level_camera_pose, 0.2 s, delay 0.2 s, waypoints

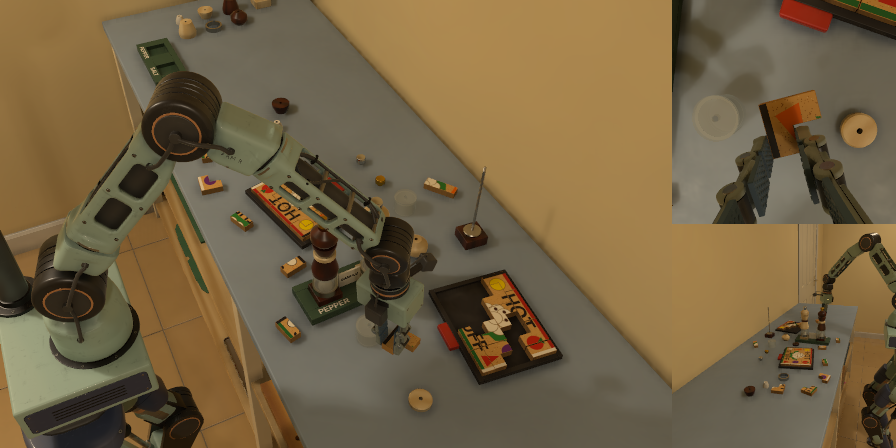R 99 1037 723, 7 99 10, 80 1 -60, 25. Base. Camera 1135, 0 72 70, 100 0 0
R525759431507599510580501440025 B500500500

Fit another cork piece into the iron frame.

R540754448508599508566501424020
